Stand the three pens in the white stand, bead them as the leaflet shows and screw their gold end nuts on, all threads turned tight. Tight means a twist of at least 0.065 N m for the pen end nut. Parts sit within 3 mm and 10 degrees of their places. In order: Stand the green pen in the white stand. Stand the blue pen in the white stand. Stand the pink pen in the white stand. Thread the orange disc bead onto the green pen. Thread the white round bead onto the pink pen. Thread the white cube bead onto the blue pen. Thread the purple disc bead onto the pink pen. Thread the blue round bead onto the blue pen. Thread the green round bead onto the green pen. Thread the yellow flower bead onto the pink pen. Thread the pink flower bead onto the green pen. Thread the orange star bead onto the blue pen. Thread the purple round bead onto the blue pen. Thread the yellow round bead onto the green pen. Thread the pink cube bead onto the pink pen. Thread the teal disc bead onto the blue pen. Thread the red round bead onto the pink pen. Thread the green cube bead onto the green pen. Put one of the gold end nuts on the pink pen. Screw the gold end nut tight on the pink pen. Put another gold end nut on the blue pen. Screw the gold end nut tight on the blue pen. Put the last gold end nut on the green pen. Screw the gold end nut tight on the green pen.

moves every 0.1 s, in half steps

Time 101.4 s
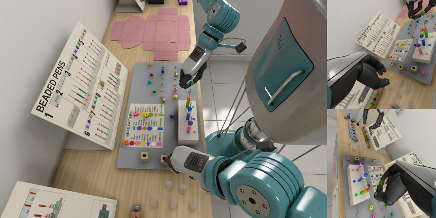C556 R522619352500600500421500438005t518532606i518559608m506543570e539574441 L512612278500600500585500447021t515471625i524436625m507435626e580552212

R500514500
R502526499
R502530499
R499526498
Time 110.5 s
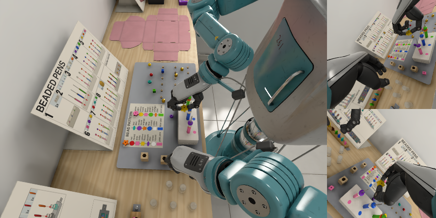C556 R516619327499600499400499491007t517531607i518561609m506543570e533583404 L512612278500600500585500447021t515471625i524436625m507435626e580552212

R546492472502516499500e499488449
R526498485502508499500e496484470
Re496490488
R502500499
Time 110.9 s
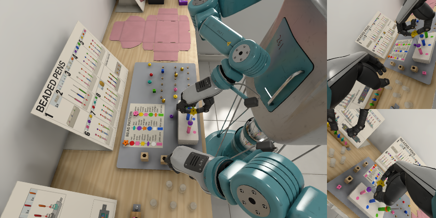C556 R521619325499600500400499497007t517531607i518561609m506543570e533581397 L512612278500600500585500447021t515471625i524436625m507435626e580552212

hold
hold
R499508498500504500500
R499516498500508500500e500498496
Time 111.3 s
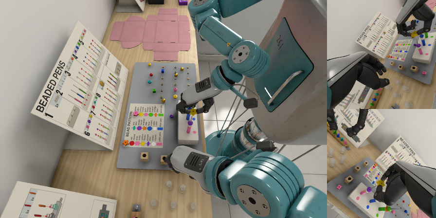C556 R521619324500600500400500498007t517531607i518561609m506543570e533581396 L512612278500600500585500447021t515471625i524436625m507435626e580552212

R500524500500510500500e502502495
R500528500500512500500e505508493
R500526500
R500524500
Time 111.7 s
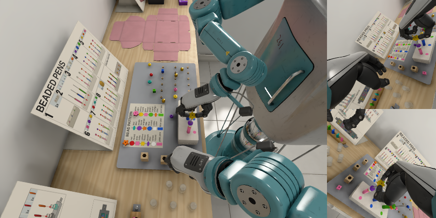C556 R521625324500600500400500505007t517531607i518561609m506543570e534582395 L512612278500600500585501447021t515471625i524436625m507435626e580552212

R500532500
R500542500
R500540500
R500532500
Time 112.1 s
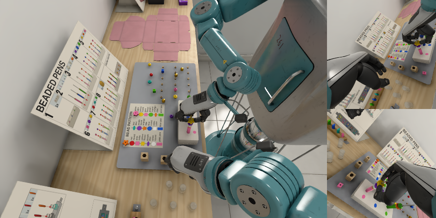C556 R521633324500600500400500505007t517531607i518561609m506543570e535586395 L512612278500600500585500447021t515471625i524436625m507435626e580552212

R500518500i500499500
Rt500499500i500501500
Rt500498500i500502500
Rt500497500
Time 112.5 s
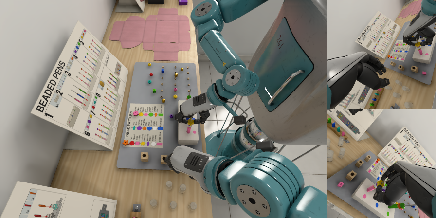C556 R521635324500600500400500505008t517530607i518562609m506543570e536587396 L512612278500600500585500447021t515471625i524436625m507435626e580552212

R500500500t500497500i500503500
Rt499495500i499507499m500500501
Rt500495500i499507499m500500503
Rt500497500
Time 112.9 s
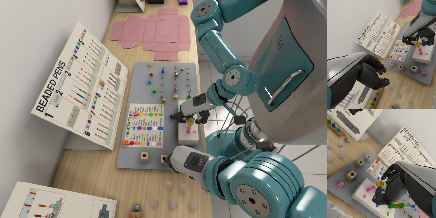C556 R521635324500600500400500505018t517524607i517569608m506543572e536587396 L512612278500600500585500447021t515471625i524436625m507435626e580552212

Rm500500503
hold
hold
R500488500
R500472500
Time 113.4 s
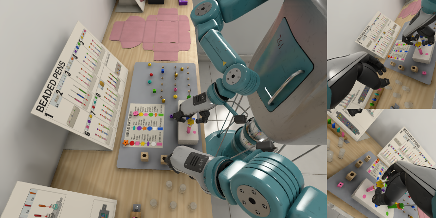C556 R521634324500600500400500505018t517523607i517570608m506543574e536587396 L512612278500600500585500447021t515471625i524436625m507435626e580552212

R500450500
R498434501e483466497
R485432510500496500500e472444512
R468444521500494500500e472442530
